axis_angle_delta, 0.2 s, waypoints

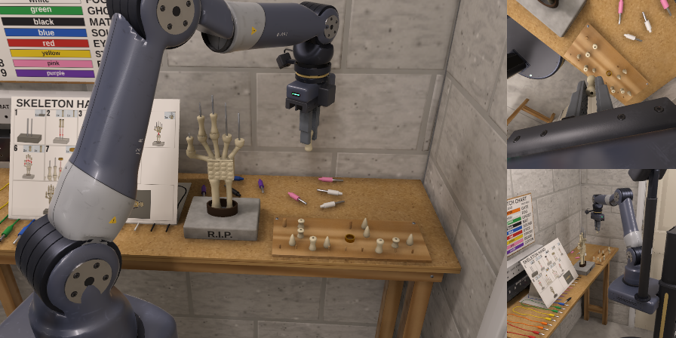R 513 -241 260, 0 0 -100, 95 -31 0, 15. Base. Camera -329 -404 674, 82 28 -50, 31 -95 -1

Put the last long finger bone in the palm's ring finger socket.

position: -0.1 4.3 2.9; rotation: 0.00 0.02 1.00 2.0; gripper: 0.0
base: 0.0 0.0 0.0
